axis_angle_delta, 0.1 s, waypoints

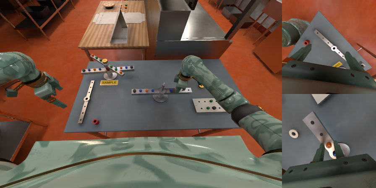R 448 -249 86, 0 0 -100, -94 35 0, 30. L 354 394 187, 0 -2 -100, 87 50 0, 110. Base. Camera 102 -2 617, 51 -1 -86, -3 -100 0

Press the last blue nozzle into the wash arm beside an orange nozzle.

right position: -1.1 -5.0 3.0; rotation: 0.89 -0.45 0.07 0.8
left position: 0.0 0.0 0.0
base: 0.0 0.1 0.0
